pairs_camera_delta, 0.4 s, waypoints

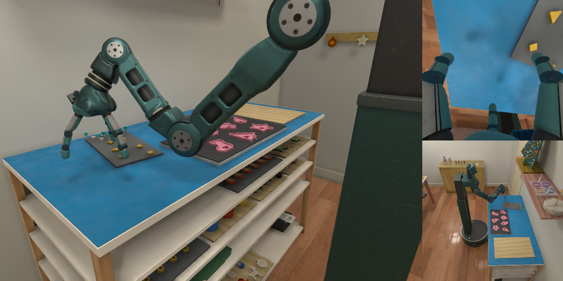R -288 18 672, 1 94 33, 87 -17 46, 148, tips 0 -84 152, 73 42 153, -73 42 153. Base. Camera 1115, -1 -94 -34

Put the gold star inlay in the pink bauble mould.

position x=+7 y=-40 z=+151 rotation rx=+0.7 ry=+16.5 rz=+6.0 thumb thumb_x=+0 thumb_y=+0 thumb_z=+0 index index_x=+0 index_y=+0 index_z=+0 middle middle_x=+0 middle_y=+0 middle_z=+0 | base forward=+0 left=+0 turn_left=+0.0
